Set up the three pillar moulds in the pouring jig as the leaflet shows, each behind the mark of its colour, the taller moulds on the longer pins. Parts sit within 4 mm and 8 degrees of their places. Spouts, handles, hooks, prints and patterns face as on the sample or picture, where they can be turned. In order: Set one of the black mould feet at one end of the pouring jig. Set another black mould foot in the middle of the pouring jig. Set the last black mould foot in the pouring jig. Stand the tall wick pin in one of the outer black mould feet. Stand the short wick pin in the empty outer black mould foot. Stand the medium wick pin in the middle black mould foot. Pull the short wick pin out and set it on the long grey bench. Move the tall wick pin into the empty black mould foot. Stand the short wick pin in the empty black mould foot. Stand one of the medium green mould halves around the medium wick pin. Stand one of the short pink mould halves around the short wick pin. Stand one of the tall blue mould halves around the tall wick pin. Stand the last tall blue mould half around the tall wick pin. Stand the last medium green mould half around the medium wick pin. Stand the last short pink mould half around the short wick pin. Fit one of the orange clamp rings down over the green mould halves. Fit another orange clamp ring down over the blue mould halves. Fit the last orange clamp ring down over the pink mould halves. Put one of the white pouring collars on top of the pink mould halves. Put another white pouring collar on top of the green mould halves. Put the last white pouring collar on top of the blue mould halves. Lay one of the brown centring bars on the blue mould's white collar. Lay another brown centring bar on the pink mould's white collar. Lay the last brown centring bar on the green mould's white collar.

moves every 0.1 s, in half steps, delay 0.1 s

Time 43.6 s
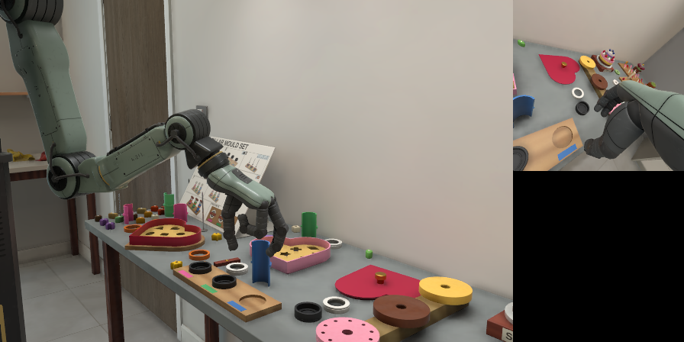C510 R499579477500600501595500469062t519516649i531597650m508596650r487549579e395549519

R587562494498516500500
R586562492498516500500
R575558493498512498500
R559552494498508498500
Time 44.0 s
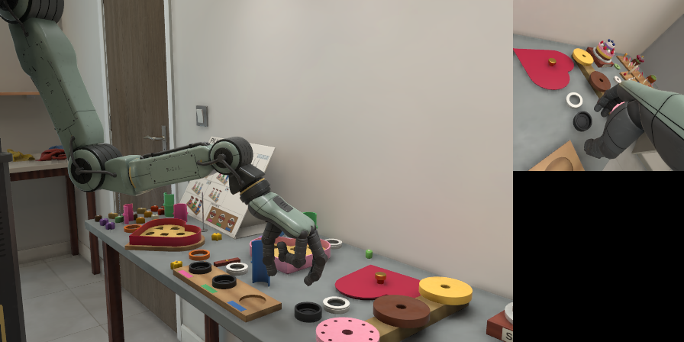C510 R519592476499600501591501459062t519516649i531597650m508596650r487549579e409544516

R534542495
R515530499
R504516501
hold
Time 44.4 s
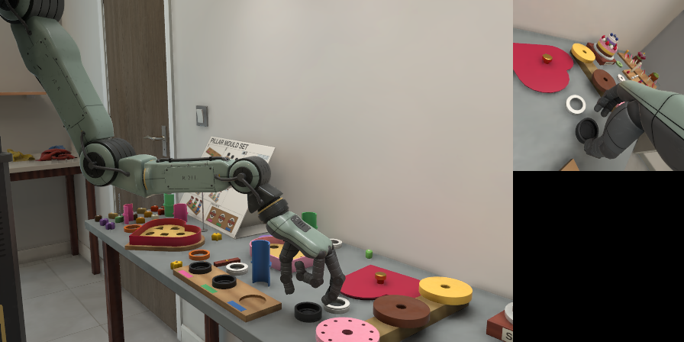C510 R525601475499600500590501457062t519516649i531597650m508596650r487549579e416541515

hold
hold
R498516500
R498532500500502498500
R498534500
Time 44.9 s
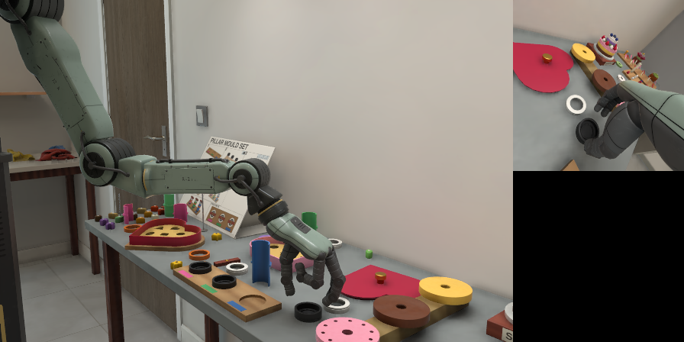C510 R525602475500600500590500457062t519516649i531597650m508596650r487549579e416541515

R500526502
R500514502
hold
R500500500
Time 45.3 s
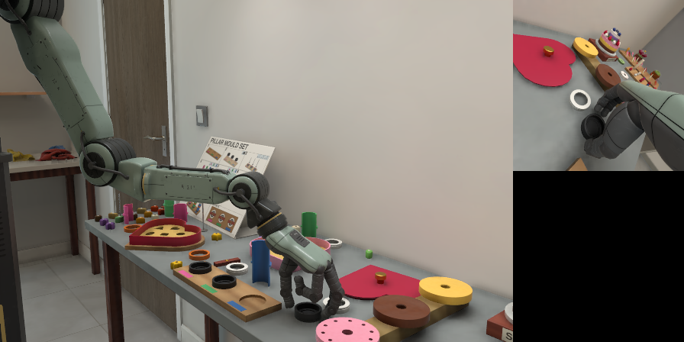C510 R525608475500600500590500456062t519516649i531597650m508596650r487549579e416541515

hold
Rt500502500i500498500m500497499
Rt500506500i500495500m500494499
Ri500491500
Ri500495500m500495500
Rt500499500i500495500m500499500
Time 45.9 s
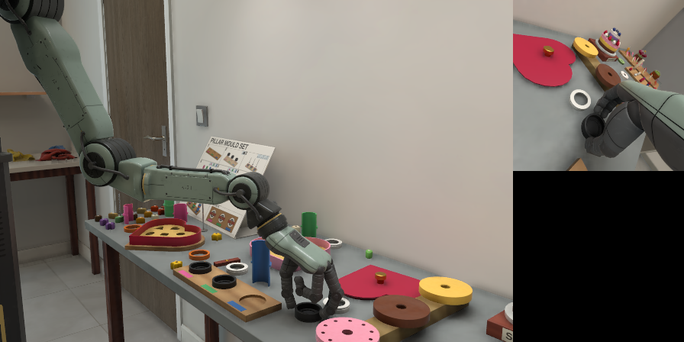C510 R525608475500600500590500456053t519520649i531592650m508592649r487549579e416541515

Rt500502500i500499500
Rt501506499i499498499m500498499r500500498
Rt501511499i499497499m500496499r500500496
Ri499496499
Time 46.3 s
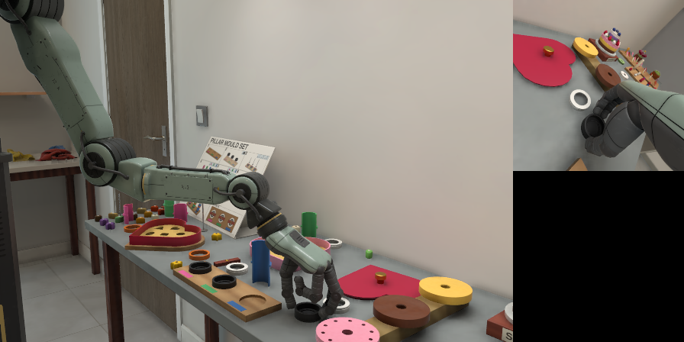C510 R525608475500600500590500456051t519520649i531590650m508591649r487549579e416541515

Rt500510499i500495500m500495500r500500496
Ri500494500r500500497
Rm500495499r500500497
Rr500501497
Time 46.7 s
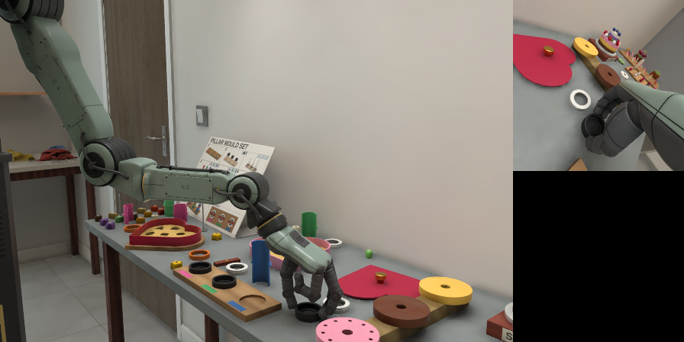C510 R525608475500600500590500456049t519522649i531589650m508590650r487549574e416541515

R500498500
R500482500t501510499i499495499r500501497
R496466499
R482460500500498500500r500501497
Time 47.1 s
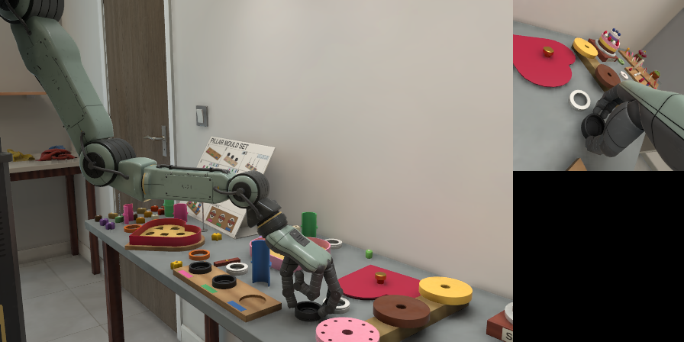C510 R525607475501600500590500456049t519521649i531589650m508590650r487550571e416541515

R463464502500496500500
R434472504500494502500
R412480510500494502500r500501499
R410488528500492500500
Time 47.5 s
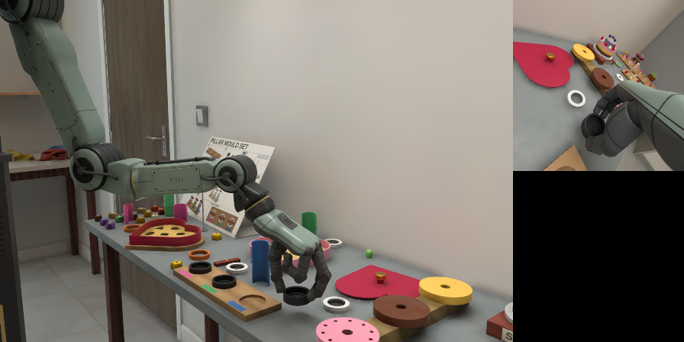C510 R517599475501600500591499458049t519521649i531589650m508590650r487551568e408545517

R421496545500492500500
R441504545502494502500
R464512537502496502500
R481524525
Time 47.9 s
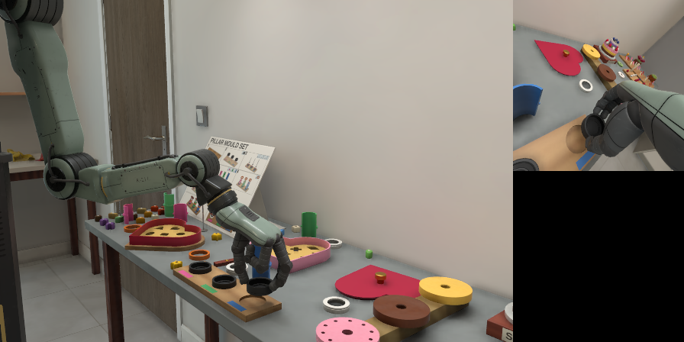C510 R500597483501600500593499463049t519521649i531589650m508590650r487551567e391550524

R492530511500498502500
R498520502
hold
hold
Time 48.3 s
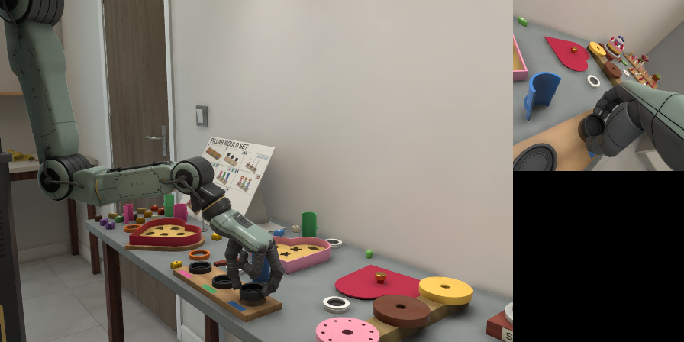C510 R497602486500600500593500464049t519521649i531589650m508590650r487551567e387551525

R500500502
hold
R500508500502500498500
R500516500
R498518502
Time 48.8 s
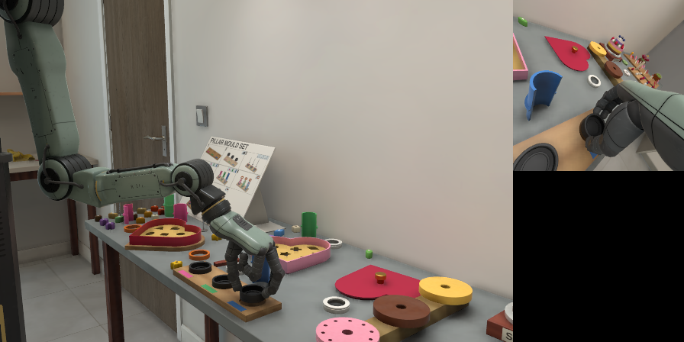C510 R497604486501600501593500464049t519521649i531589650m508590650r487551567e387551525

R500516502
hold
R500502500
hold
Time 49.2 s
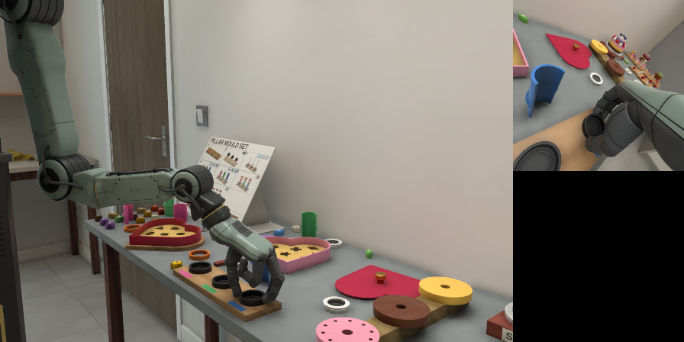C510 R497606487501600501593500464049t519521649i531589650m508590650r487551567e387551525

hold
Rt501505500i500498500m500498500
Rt499500500i500499500m500499500
Rt500499500i500501500m500501500
hold
Rt500499500i500501500m500501500
Ri500502500m500502500
Rt500496500i500504500m500504500
Rt500497500
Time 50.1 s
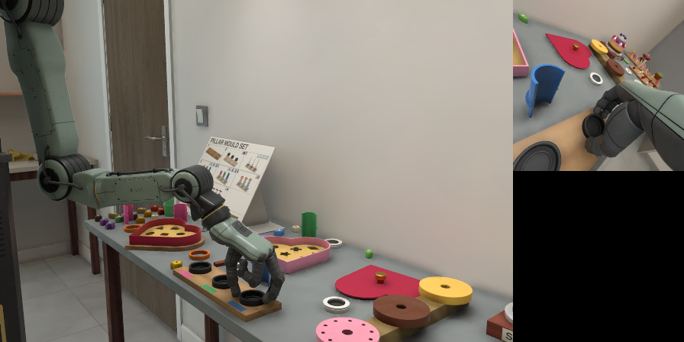C510 R497606487501600501593500464053t519519649i531590650m508591650r487551567e387551525

Rt500498500i500503500m500502500r500498504
Rt500501500r500497507
Rr500498509
Rr500499507
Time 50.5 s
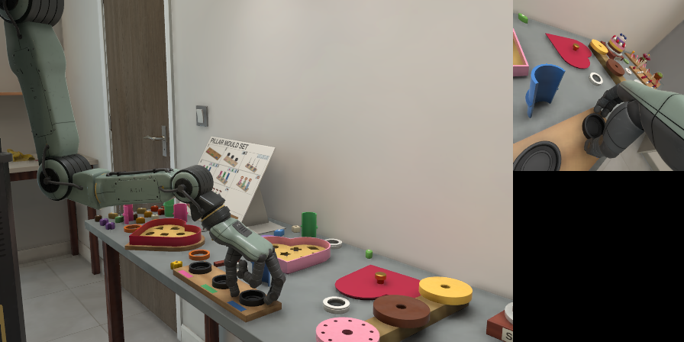C510 R497606487501600501593500464059t519517649i531594650m508595650r487549571e387551525

Rr500500505
Rr500500503
Rr500500502
R500494500
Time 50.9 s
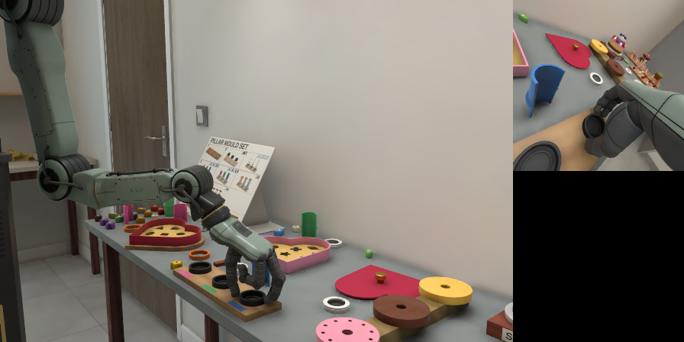C510 R497606487501600501593500464058t519518649i531595650m508595650r487549579e387551525

R500484500
R500478500
R500478500
R500484500
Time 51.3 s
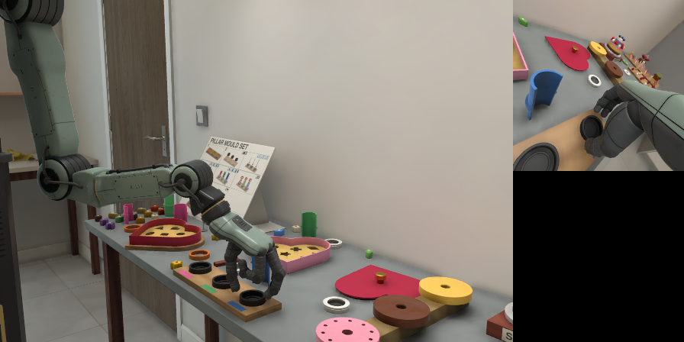C510 R497603487501600501593499464058t519518649i531595650m508595650r487548579e387551525

hold
R500498500
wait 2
Rt500499500i499502500m500499500
Rt500493501i497509501m499489496
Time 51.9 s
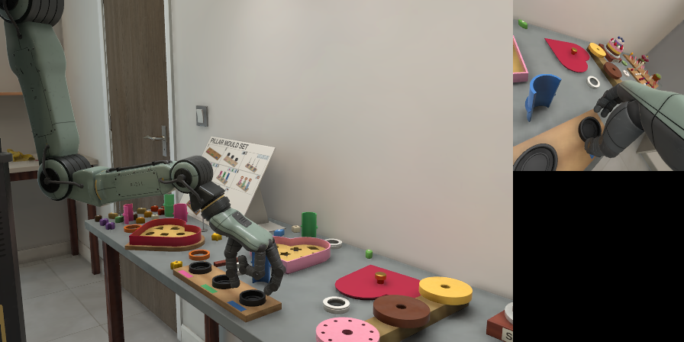C510 R497601487501600501593500464058t519518649i531595650m508595650r487548579e387551525

Rt500482501i494519501m498466475
Rt501477500i493521500m499460452
Rt501478498i493517498m500474453
Rt500485497i494513497m501490469
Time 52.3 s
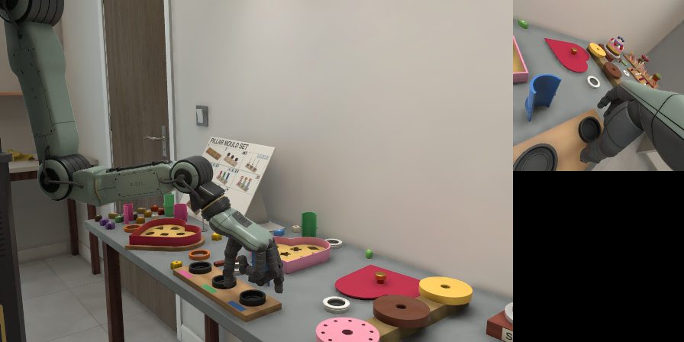C510 R497601487501600501593500464069t519498650i524615651m507556614r487548579e387551525

Rm501499486
Rt500497499m501498492
Rm500500495
hold
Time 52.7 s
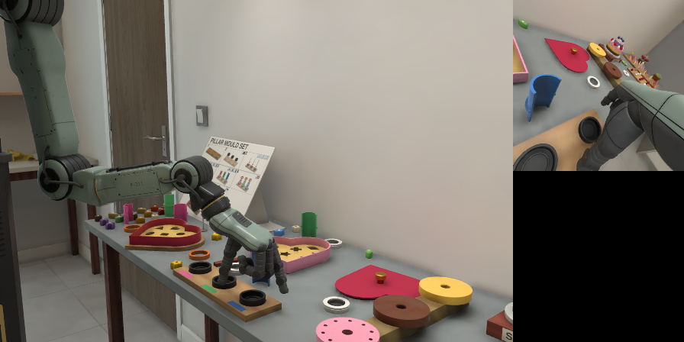C510 R497601487501600501593500464083t519487647i520625648m508552591r487548579e387551525

hold
R500484500t500508501i500496501
R497470504t500512501i500493502
R488462520t500514501i500491501
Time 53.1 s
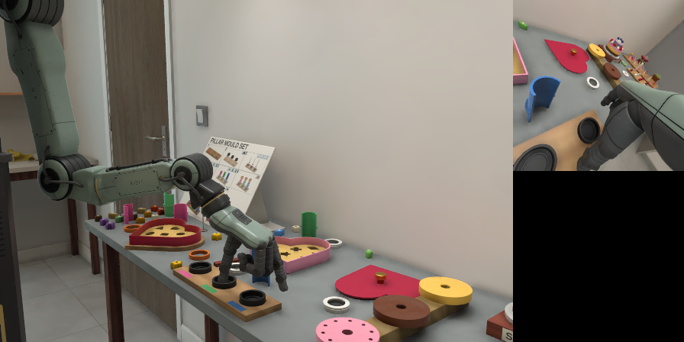C510 R497599487501600501593499464078t520491648i520623649m507553590r487548579e387551525

R474460537502500500500t500512500i500490500
R461458557t500511500i500490500
R454460572502500498500t500511500i500490500
R451464579t500511500i500489500
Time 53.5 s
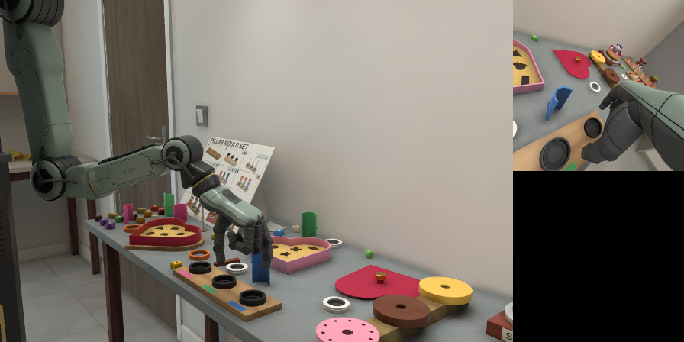C510 R490590496501600501593499464056t520507649i520610650m507553590r487548579e381552528

R454466582504500499500t500511500i500489500
R459472585t500511500i500489500
R465478591504498501500t500509500i500489500
R470480596504498499500t500508500i500489500
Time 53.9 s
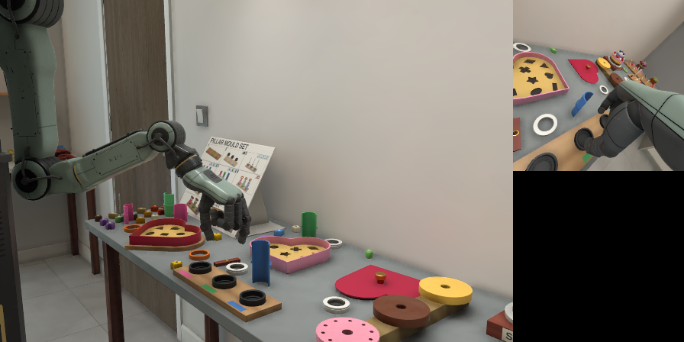C510 R480583515503600503593498464036t520520649i520597650m507553590r487548579e369552532

R473482597504500499500t500508500i500489500
R473486597506500499500t500509500i501489500
R475486599506498499500t500509500i501489500
R479488600506498499500t500509500i501489500
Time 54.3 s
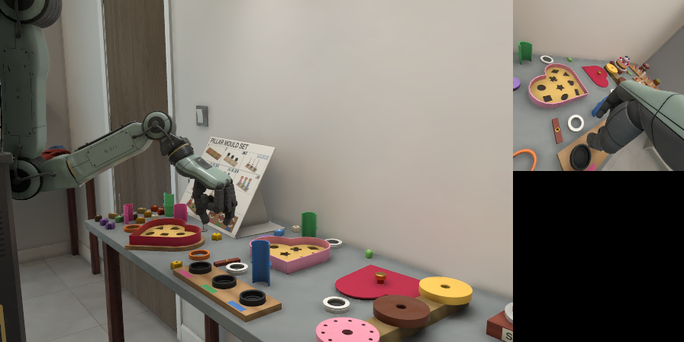C510 R473579536504600506593498464019t520530649i520583650m508553589r487548579e361552531

R481488600507500497500t500502499i500497499
R481490598507500497500t501513497i501487497m500500497r500500498
R481490598t499500500i500499500m501500500r500500501
R481492600506498499500t500501501i500500501m500500501r500500501
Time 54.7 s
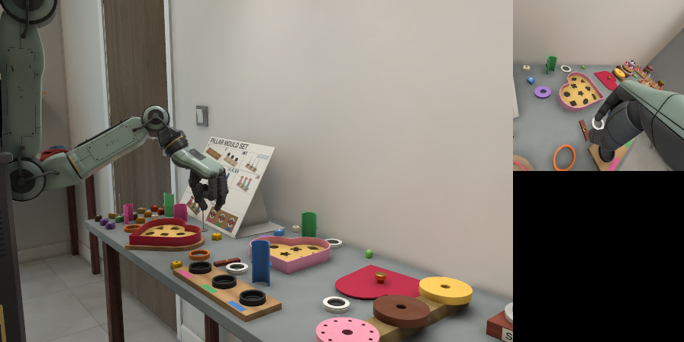C510 R468576558506599509593497464004t520540647i521572648m508553588r487549579e361552527

R483492601509498498500t500499500i500501500m500500501r500500501
R483492599507500497500t501515495i502485495m500500497r500500497
R485492601507500497500t500499500i499501500m500499500r500500499
R483492601507498497500t501508498i501494498m500500499r500500499
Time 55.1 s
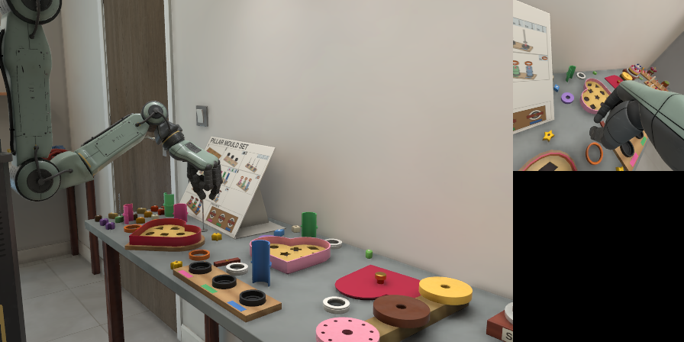C510 R464574581509599513593496464000t520545646i522566647m508553587r487549578e367552528

R483492599506498499500t502513496i502489496m500500497r500501497
R483492599509498498500t502521492i503481492m500500496r500500496
R483492599509500498500t499490503i498510504m500500502r500500502
R483492592507500497500i498511504m500499504
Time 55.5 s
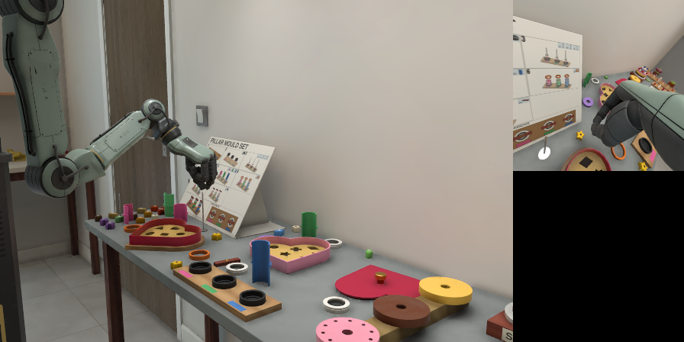C510 R460572603511598518593496464000t521550645i523563646m508552585r487549575e375552535

R484492585507498497500t499489503m500500503
R488498567506498499500m500500502
R492504545504500499500
R497514526504500499500
